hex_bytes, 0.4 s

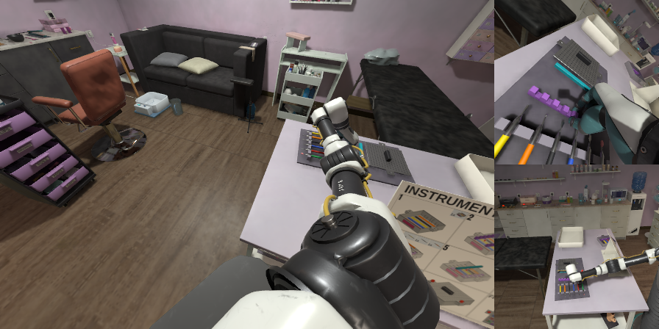R 475 524 583, 0 100 0, 94 0 -35, 1, tips 15 35 125, 16 58 126, 6 44 74, -10 40 66, -22 39 60. Base. Head -40 45. Camera 553, 3 75 66, 100 -4 0

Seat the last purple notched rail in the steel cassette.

7FE8047A7800800800FED80882D7ED80B7CC7F38018017CC8018007D280780D7E1800800800800800
